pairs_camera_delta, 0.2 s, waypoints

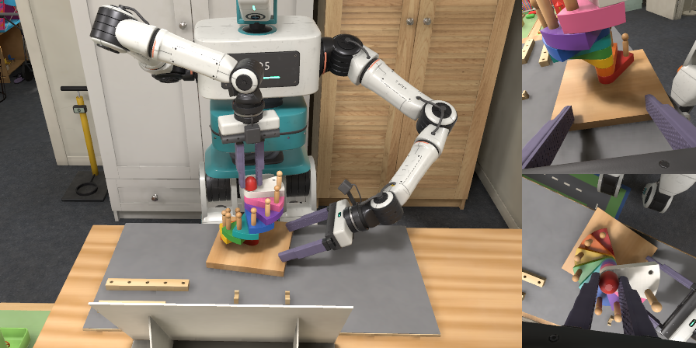R -25 15 1232, 1 84 53, 97 -14 20, 29. L 68 166 1305, -85 34 41, 19 -53 83, 108. Base. Camera 1681, -1 -85 -53

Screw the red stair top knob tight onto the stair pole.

R: position x=+0 y=+0 z=-1 rotation rx=+0.3 ry=+24.4 rz=+15.6 grip=-29 | L: position x=+0 y=+2 z=+2 rotation rx=-0.1 ry=+0.2 rz=-0.3 | base forward=+0 left=+0 turn_left=+0.0
